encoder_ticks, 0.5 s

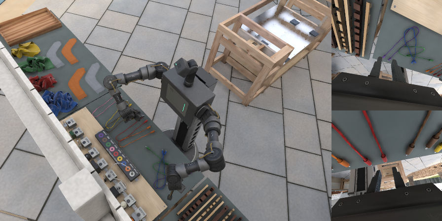R joints 88 24 -126 114 -65 28 -12, 269 -226 57, -70 -8 -71, 11 -99 0, 31. L joints 124 42 -139 91 -80 39 -45, 465 429 242, -33 -6 -94, 18 -98 0, 27. Torso joints 775. Base. Camera 923 640 1745, -41 -38 -83, -77 63 9
3054,2321,611,3343,1312,2371,1913,31,3457,2526,461,3078,1142,2496,1539,27,775,0,0,2048

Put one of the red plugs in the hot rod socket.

3013,2305,595,3291,1318,2355,1882,28,3457,2525,461,3079,1142,2495,1538,27,775,0,0,2048
